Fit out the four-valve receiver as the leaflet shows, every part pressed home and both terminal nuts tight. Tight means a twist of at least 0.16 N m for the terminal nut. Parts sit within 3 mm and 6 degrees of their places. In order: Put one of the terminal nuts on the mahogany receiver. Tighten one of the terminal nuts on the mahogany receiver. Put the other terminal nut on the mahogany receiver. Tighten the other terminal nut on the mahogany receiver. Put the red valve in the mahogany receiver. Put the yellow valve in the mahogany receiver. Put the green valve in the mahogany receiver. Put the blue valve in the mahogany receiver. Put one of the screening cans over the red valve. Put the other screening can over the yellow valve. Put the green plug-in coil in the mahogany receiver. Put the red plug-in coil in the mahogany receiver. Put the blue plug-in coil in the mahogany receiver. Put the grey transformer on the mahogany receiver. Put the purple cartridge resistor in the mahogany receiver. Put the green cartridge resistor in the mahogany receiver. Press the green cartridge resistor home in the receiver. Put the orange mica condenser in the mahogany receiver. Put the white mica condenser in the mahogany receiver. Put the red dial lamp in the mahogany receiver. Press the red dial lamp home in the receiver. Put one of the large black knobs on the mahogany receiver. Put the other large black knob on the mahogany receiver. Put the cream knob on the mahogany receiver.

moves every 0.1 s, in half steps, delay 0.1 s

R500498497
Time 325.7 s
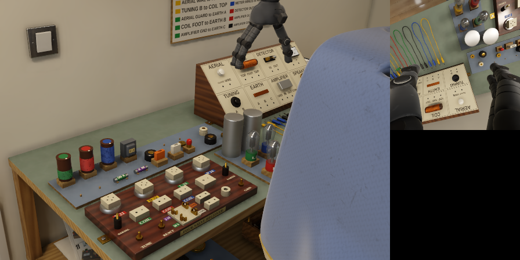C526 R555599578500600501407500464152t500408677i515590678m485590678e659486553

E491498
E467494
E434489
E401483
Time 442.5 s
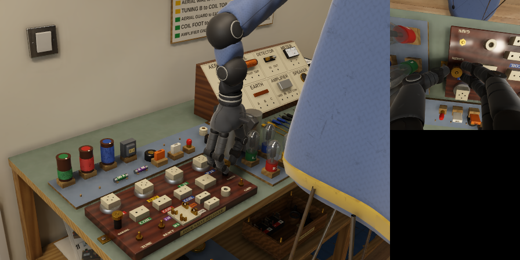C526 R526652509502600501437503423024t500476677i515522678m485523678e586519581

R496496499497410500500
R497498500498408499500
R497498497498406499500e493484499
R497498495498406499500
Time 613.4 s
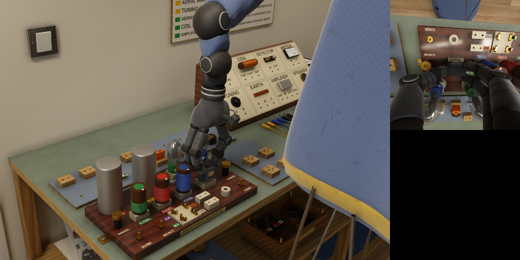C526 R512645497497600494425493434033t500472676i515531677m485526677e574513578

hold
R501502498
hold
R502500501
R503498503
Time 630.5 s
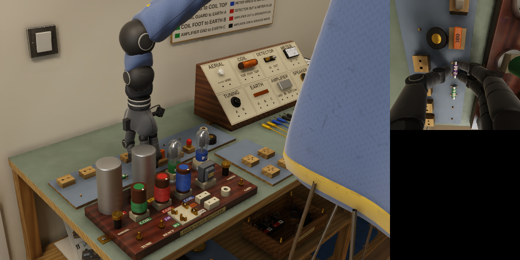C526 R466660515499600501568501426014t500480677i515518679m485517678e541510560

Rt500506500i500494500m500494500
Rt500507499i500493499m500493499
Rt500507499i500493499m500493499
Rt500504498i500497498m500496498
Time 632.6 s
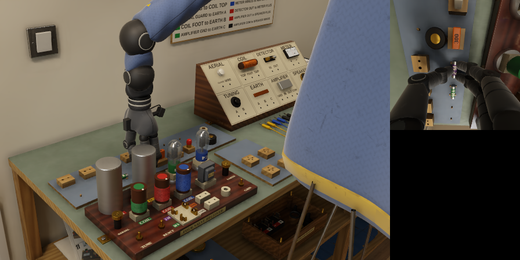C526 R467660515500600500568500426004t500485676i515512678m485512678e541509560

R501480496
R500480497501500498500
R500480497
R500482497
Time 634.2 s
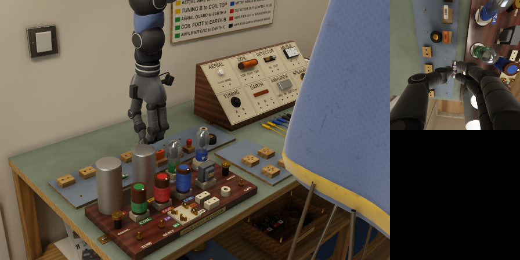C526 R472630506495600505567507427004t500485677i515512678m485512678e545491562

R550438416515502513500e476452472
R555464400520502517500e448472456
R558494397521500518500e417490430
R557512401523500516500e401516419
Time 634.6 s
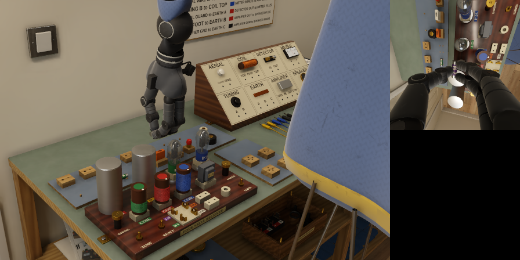C526 R482618488484597517565524428004t500485677i515512678m485512678e540479556

R552524410518502515500e401540416
R544534420514502512500
R539548431514500509500
R532568443510500506500
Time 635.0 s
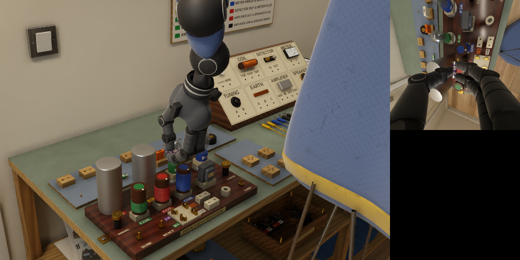C526 R492624470474592529561539431004t500485677i515512678m485512678e518484537

R523582457506500505500e436574420
R513582475e458556444
R506570490502500501500
R503552497
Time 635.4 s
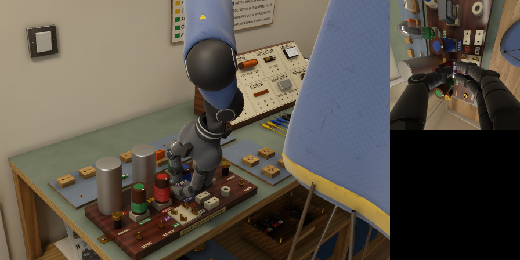C526 R496641463471590533560544433004t500485677i515512678m485512678e503497519

R503536500
R501518498
hold
hold
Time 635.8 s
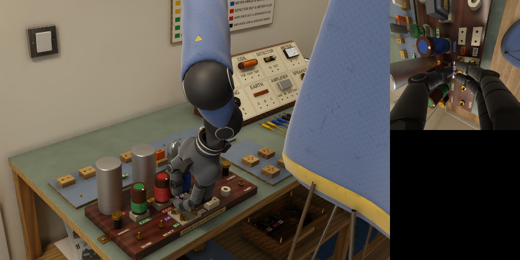C526 R496648463470590533560544433004t500485677i515512678m485512678e502505518

hold
hold
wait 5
R501498496
R501500493501500498500
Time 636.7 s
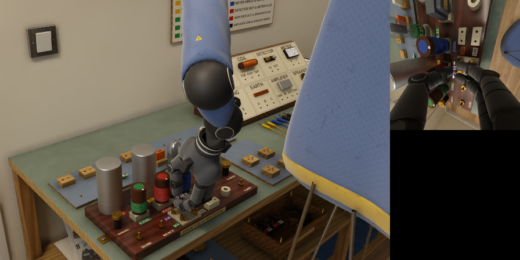C526 R496648463470590532560544433004t500485677i515512678m485512678e502505518

R501504493
R501508496
R500508497
R500508497
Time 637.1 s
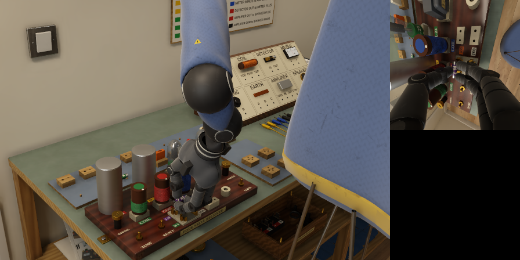C526 R496650462471590533560544433004t500485677i515512678m485512678e501506517

R500508497
R503510497
R503510497
R500498497m500497499
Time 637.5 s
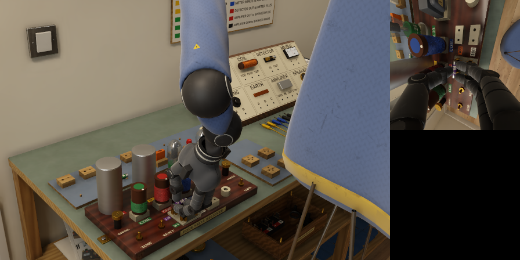C526 R496652462471590533560544433001t500486676i515510678m485510677e501508517

Rm500498499
Rm500497499
hold
hold
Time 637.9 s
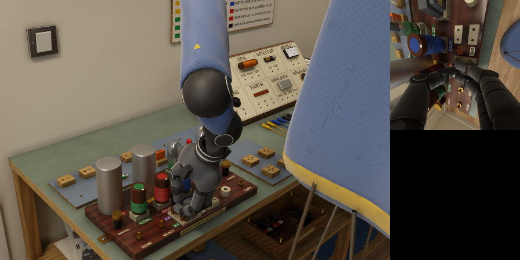C526 R496651462471590533560544433000t500490675i515509677m485510677e501508517

hold
R500498497
hold
hold
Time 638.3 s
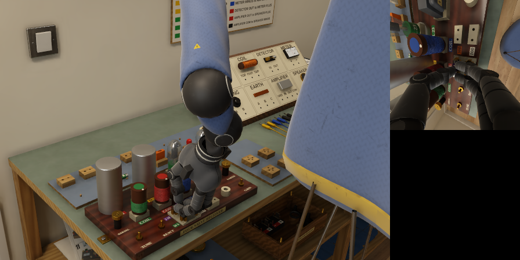C526 R496651461471590533560544433000t500490675i515509677m485509677e501508516

hold
hold
R500498497
hold
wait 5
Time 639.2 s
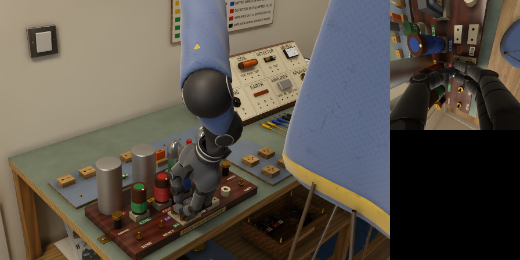C526 R496651461471590533560544433000t500490675i515509677m485509677e501508516

hold
hold
Rt500498501i500501500m500501500
Rt500494502i500505501m500505501
Rt500492502i500508501m500508501
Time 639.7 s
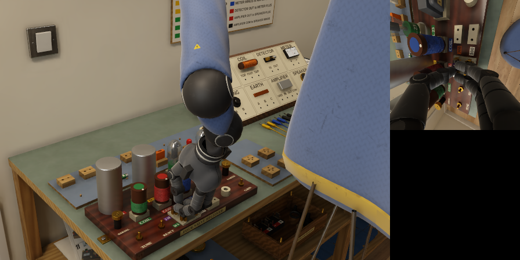C526 R496651461471590533560544433000t500489675i515509677m485509677e501508516

Rm500508501
R503498497m500504500
Rm500503501
Ri500503500m500503501
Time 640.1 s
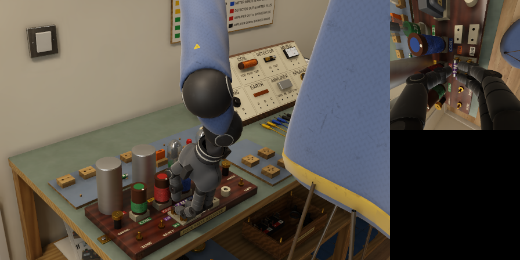C526 R496651461471590533560544433010t500482677i515515678m485515677e501508516

hold
R500500500m500504501
R499498502i500503501
R503494500
R505490497
Rm500502501
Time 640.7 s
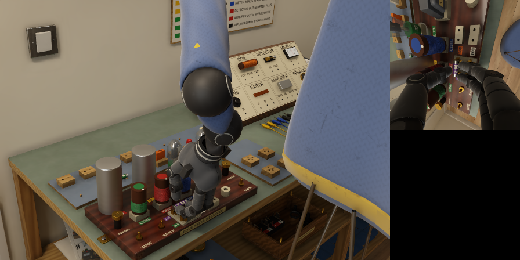C526 R496651462471590533560544433012t500482677i515517678m485517678e501508517

Ri500499500m500499500
hold
hold
R501496498t500506500i500495500m500494500
Ri500495500
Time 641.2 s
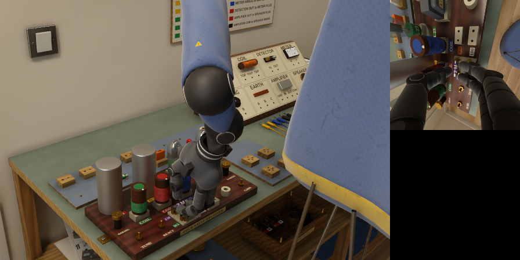C526 R497650462471590533560544433012t500482677i515517678m485517678e501507516

Rt500506500i500495500m500494500
Rt500506500i500495500m500494500
R500500497i500495500m500494500
R500504497t500501499i500499499m500498499
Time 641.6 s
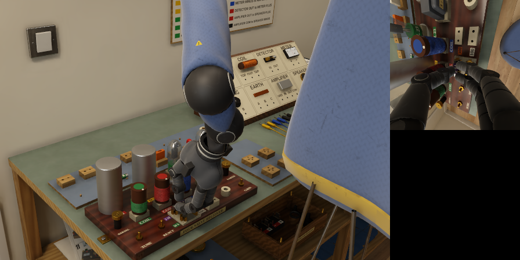C526 R497650462471590533560544433000t500490677i515511678m485510679e501507516

R500508497t500511495i500491496m500491496
R500510497t500512495i500491497m500491496
R501510498t500506498i500495499m500494498
R501512498t500502499i500498500m500496499
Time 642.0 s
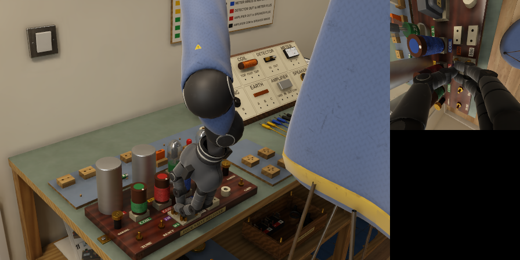C526 R497651461471590533560544433000t500494675i515507677m485507678e501509516

R498514499t500503499m500497499
R498514499
R497518500
R497522500
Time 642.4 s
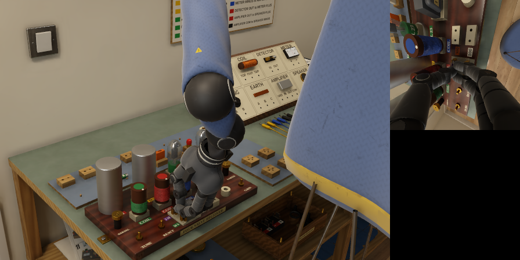C526 R497653461471590533560544433000t500492676i515505677m485505676e501510516

R498498499
R497498500
hold
hold
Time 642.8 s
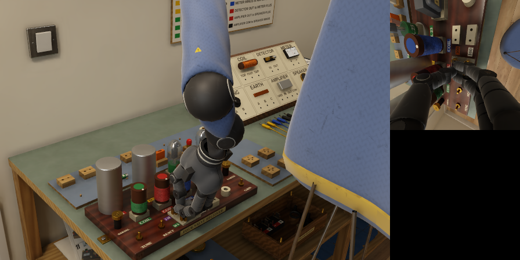C526 R497652461471590533560544433000t500494676i515506677m485506677e501510516

hold
hold
R499494502
R499486502
hold
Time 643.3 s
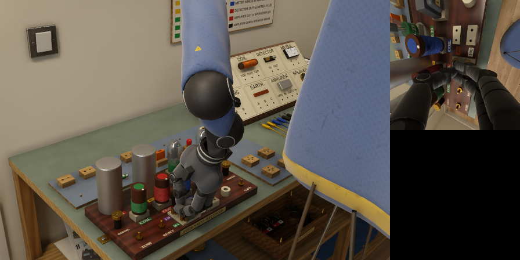C526 R497652461471590533560544433000t500494676i515506678m485507678e501510516

Rt500501499i500499499m500498499
Rt500502499m500498499
Rt500503499i500498499m500497499
Rt500505498i500496499m500496499
R500490497t500504498i500497499
R500470497t500497499i500503499m500503499
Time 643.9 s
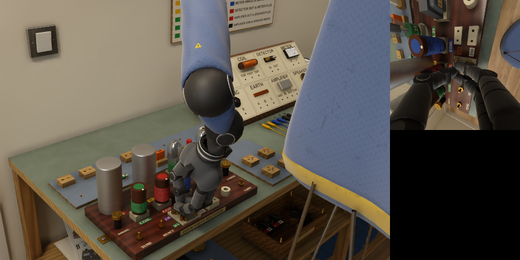C526 R497651462471590533560544433000t500494676i515507677m485506678e501508517

R496444502t500488500i500511500m500511500
R487422512498502499500t500485501i500514501m500514501
R472408524495502496500
R457404539492500491500e573406593
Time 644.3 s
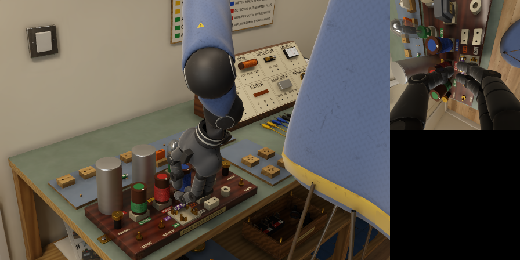C526 R495640463471590533560543433008t500484676i515515677m485515678e503499520

R445412553489498488500e592416606
R434426562485498487500e603438610
R429444566482500485500e603464605
R418464572479500482500e591486587
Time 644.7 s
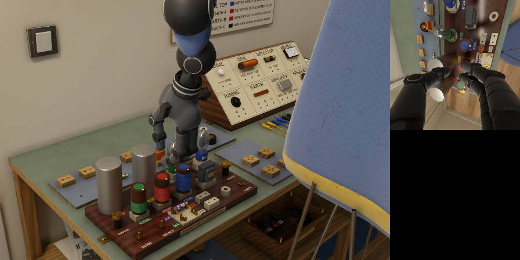C526 R484622474479594525563533430019t500478677i515521678m485520678e520481539

R413486578477498481500e574510570
R412510577476498482500e548532548
R418536572479500485500e522546529
R437568559486500488500
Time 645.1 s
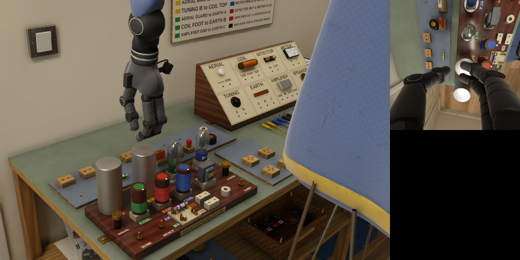C526 R467619490493599509567512427019t500478677i515521678m485520678e535482553

R454592542492500494500
R467600527495500496500
R477594518
R488572511499500502500e490552494
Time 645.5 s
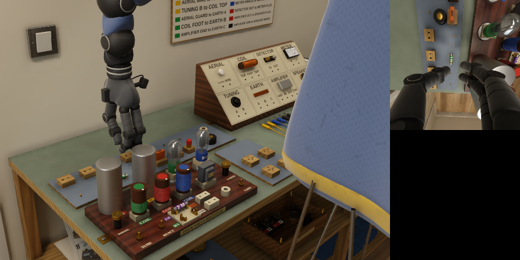C526 R456637501501600501568500426019t500478677i515521678m485520678e533496553

R496550505
R500524497
hold
hold
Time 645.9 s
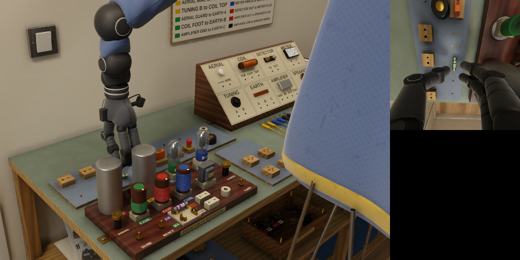C526 R454649503501600500568499426019t500478677i515521678m485520678e531504552

hold
hold
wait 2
R500518497
R498536496
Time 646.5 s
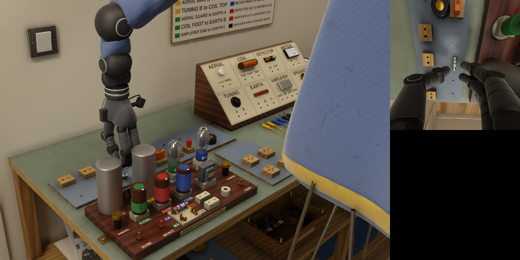C526 R454649503500600500568500426019t500478677i515521678m485520678e531504552

R498546496500498500500
R500544497
R500530500
R501518498502500501500
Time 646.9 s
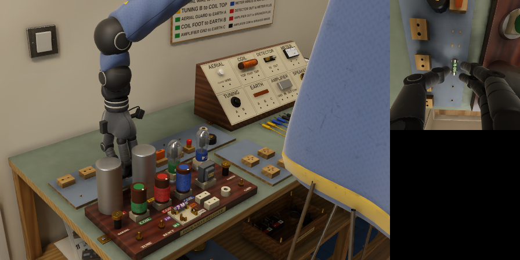C526 R454658503500600500568499427019t500478677i515521678m485520678e530511551

R500512497
R501510496
R501510496
Rm500501500
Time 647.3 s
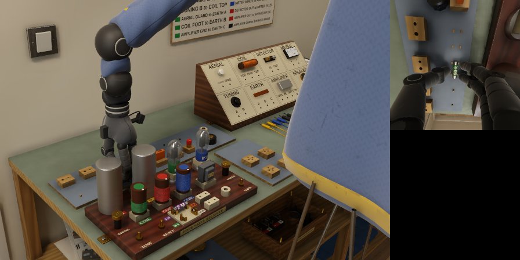C526 R454660503500600500568501427019t500478676i515520678m485520678e529513551

R500510497
hold
Rt500503501i500496501m500497501
Ri500496500m500496500
Rt500504500i500495500m500495500
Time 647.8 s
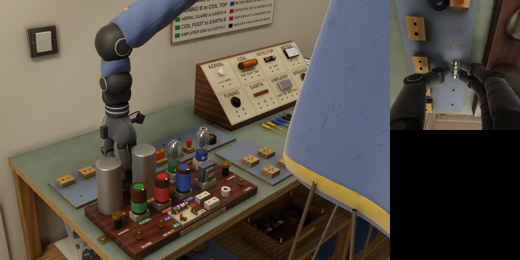C526 R454660503500600501568501427018t500479677i515521678m485520678e529513550

Rt500505500i500494500m500494500
Rt500505500i500495500m500495500
Ri500495500m500495500
Rt500506500i500494500m500494500
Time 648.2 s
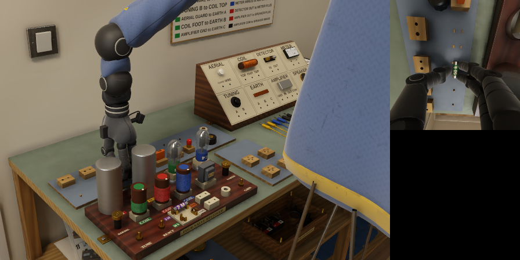C526 R453660503499600501568501427011t500481677i515516678m485515679e529513550

Ri500494500m500494500
Rt500506499i500494499m500494499
Rt500502499i500498499m500498499
Rt500505498i500496498m500496498
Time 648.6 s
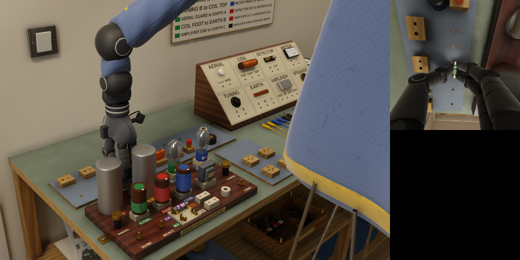C526 R454660503500600501568501427005t500484677i515513679m485513679e529513550

Rt500506498i500495498m500494498
Rt500506498i500494498m500494498
hold
hold
hold
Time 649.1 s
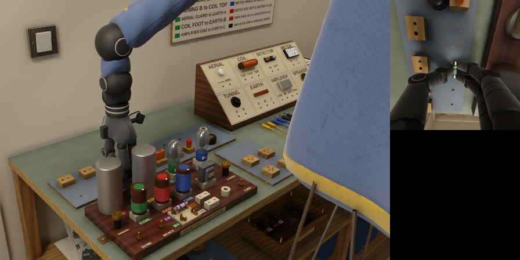C526 R454660503500600500568500427004t500486676i515513678m485513678e529513550

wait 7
R500504497
R501498496
R501492496
R500488497
R501482498i500496499
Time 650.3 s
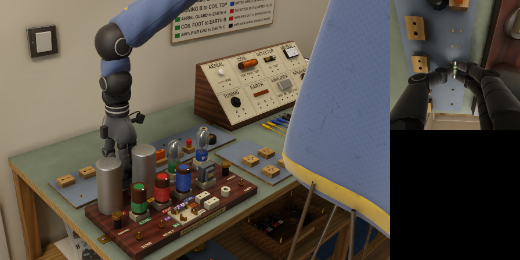C526 R454660503500600500568500427004t500485677i515512678m485512678e529513551

R503480497
R501480496m500496499
R500482497
R498482499
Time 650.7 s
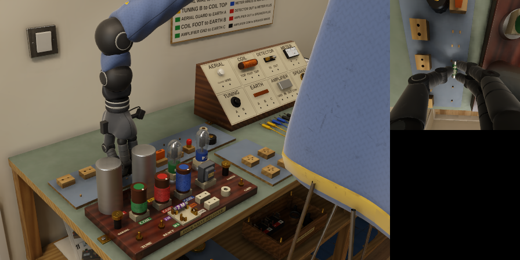C526 R454656503500600500568500427004t500485677i515512679m485512678e530510551

R501484498
R501488498
R500494497
hold
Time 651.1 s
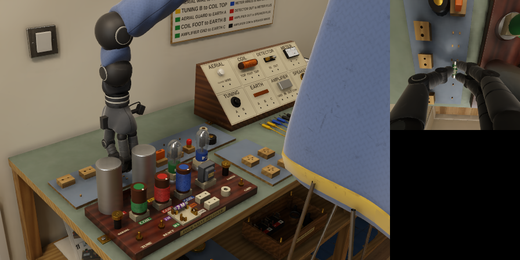C526 R454653503500600500568500427004t500485677i515512679m485512679e531508552

hold
R502480494
R505460494
R509440489
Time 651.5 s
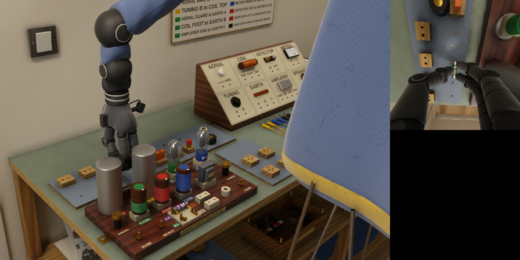C526 R454651503500600500568500427004t500485677i515512679m485512679e531507552

R515426482e507452504
R522408477503500500500e510432503
R529398469504500501500
R539396460503500503500
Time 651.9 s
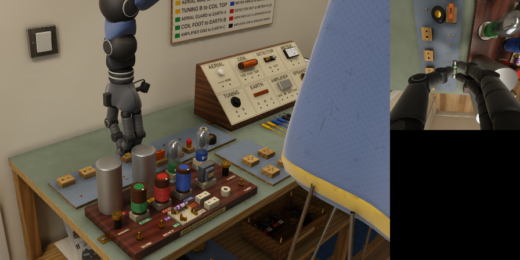C526 R457636500499600501568501427004t500485677i515512679m485512679e534496554

R551410449505500504500
R568442432506500505500e504456495
R581478416510500506500
R589502410512500507500
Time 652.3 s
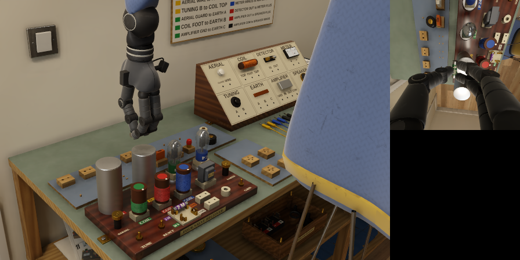C526 R470618487494600506568508427004t500485677i515512679m485512679e537483555

R589518410511500509500
R582538418509502508500e448530459
R576562425508502506500e439550451
R564576433506500505500e439568449
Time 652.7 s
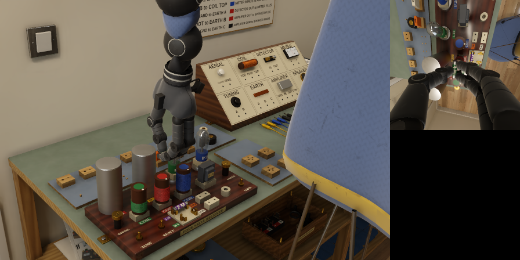C526 R488624469487598514566519428004t500485677i515512679m485512679e528485547

R555580444506500502500e443578450
R542576457504500501500e457574458
R530566468503500503500
R520554480
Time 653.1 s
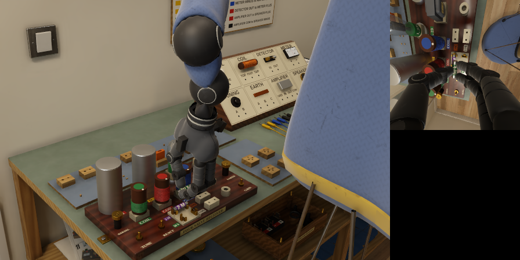C526 R499641458484597517566523428004t500485677i515512679m485512679e515500536

R510538488
R505522494
hold
hold
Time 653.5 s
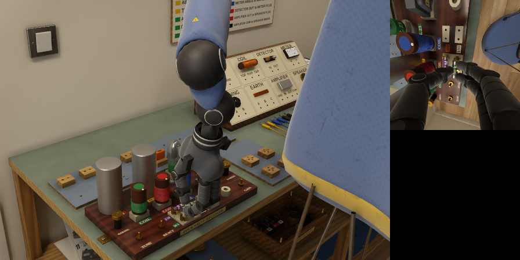C526 R501648456484597518566524428004t500485677i515512679m485512679e512509533

hold
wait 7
R500502500499498502500
R502504501
R503506500
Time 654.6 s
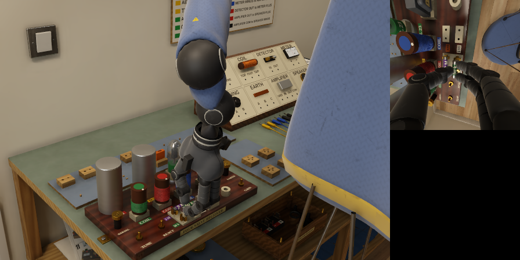C526 R501648457483597517566524429004t500485677i515512679m485512679e513509534

R500508497
R498508496
R500508497
R501508498
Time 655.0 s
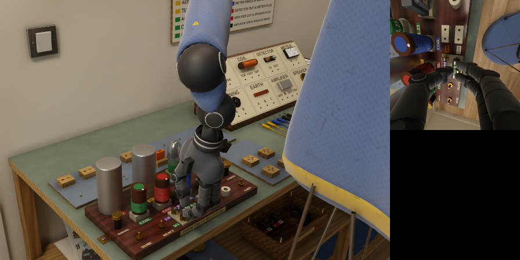C526 R501650457483597517566524429004t500485677i515512679m485512679e514511534

R501508498
R500498497
hold
hold
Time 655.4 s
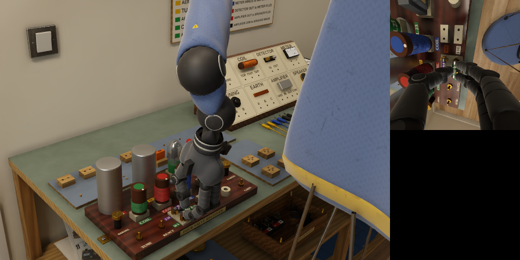C526 R501651457483597517566524429004t500485677i515512678m485512678e514512534

hold
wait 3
Rt500503499i500498499m500498499
Rt500499500i500501500m500501500
Rt500498500i500502500m500502500
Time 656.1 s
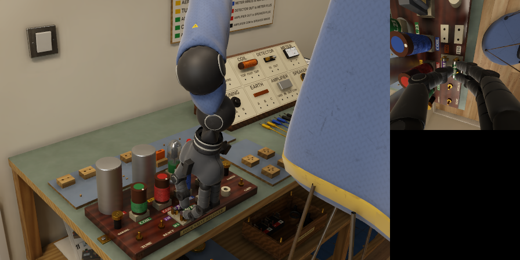C526 R501651457483597517566524429004t500485677i515512678m485512679e514512534

Rt500497500i500503500m500503500
Rt500497500i500504500m500504500
Rt500498500
Rm500503500
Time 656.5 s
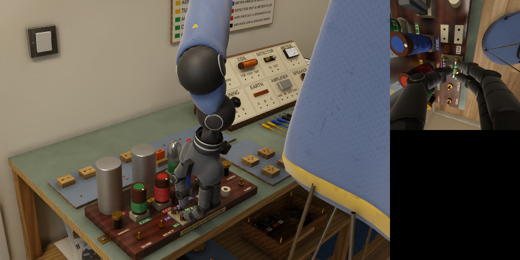C526 R501651457483597517566524429010t500482677i515515678m485515679e514512534

Rm500501500
Rt500501500
hold
R504494495
R509486489
R509486489
